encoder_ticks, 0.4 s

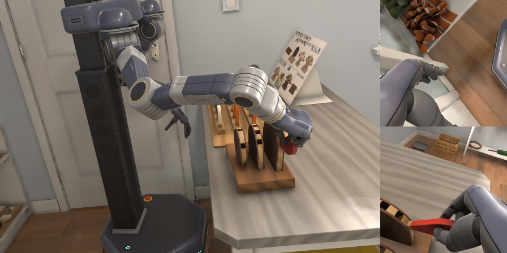R joints 58 73 -46 36 84 -82 -30, 576 -488 914, -6 42 -91, 99 12 -1, 1, tips 16 36 124, 16 57 126, 6 45 63, -10 43 56, -22 42 51. L joints -5 -44 36 94 38 -50 -44, 92 359 563, -42 0 -91, -91 0 42, 96, tips 15 12 123, 21 -106 124, 4 -106 125, -13 -107 122, -28 -104 102. Torso joints 520. Base. Camera 470 -1275 1310, -17 90 -40, 99 13 -11
2703,2877,1519,2460,3005,1116,1709,1,16,36,124,16,57,126,6,45,63,-10,43,56,-22,42,51,1991,1546,2458,3118,2482,1480,1551,96,15,12,123,21,-106,124,4,-106,125,-13,-107,122,-28,-104,102,520,0,0,2048

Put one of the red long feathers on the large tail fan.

2709,2866,1517,2484,3001,1118,1721,0,17,48,120,18,45,120,6,45,63,-10,43,56,-21,42,51,1991,1546,2458,3118,2483,1479,1551,96,15,12,123,21,-106,124,4,-106,125,-13,-107,122,-28,-104,102,520,0,0,2048
